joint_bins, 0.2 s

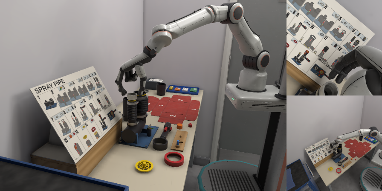R joints -34 39 71 -45 52 44, 736 378 261, -1 2 -100, 99 -10 -1, 57, tips 21 27 177, 34 105 178, 9 106 178, -14 57 92, -31 56 83. Torso joints 568. Base. Camera 563 1388 586, 11 -94 -32, -99 -12 1

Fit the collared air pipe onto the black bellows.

128 126 124 129 135 121 107 128 128 128 128 128 128 128 128 128 128 128 128 128 128 129 128 128 128 128
